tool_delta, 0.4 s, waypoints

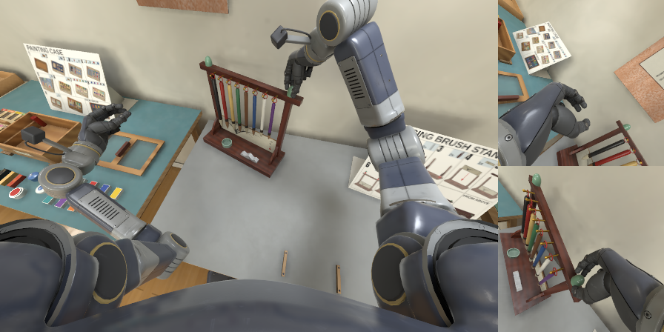R 132 305 475, 0 100 0, -11 0 99, 25, tips 15 27 124, 24 67 125, 6 67 125, -10 40 66, -22 39 60. L -381 336 407, 65 3 76, 76 -2 -65, 22, tips 15 -29 124, 24 -65 125, 6 -65 125, -10 -41 66, -21 -39 60. Base. Head 0 57. Camera 674, 0 84 54, 100 0 0

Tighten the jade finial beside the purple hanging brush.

R501500500500500499481t500503500i499492500m500496500r500500500l500500500 L500500500500501501501t500500500i500500500m500500500r500500500l500500500 B500500500
